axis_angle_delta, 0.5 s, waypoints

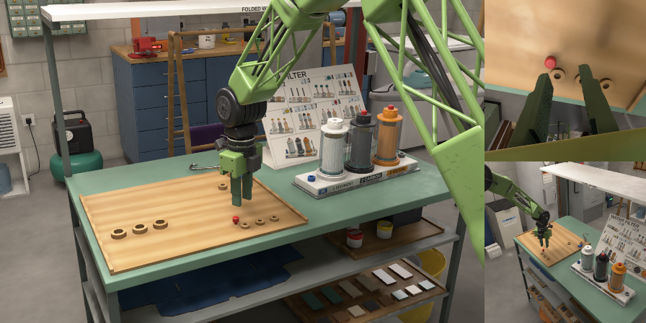R 782 248 61, 0 -1 -100, 62 -79 1, 32. Base. Camera -224 540 592, 89 -26 -38, -28 -96 0

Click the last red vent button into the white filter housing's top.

position: -0.8 1.8 -3.1; rotation: 0.17 0.01 0.98 1.9
base: 0.0 0.0 0.0
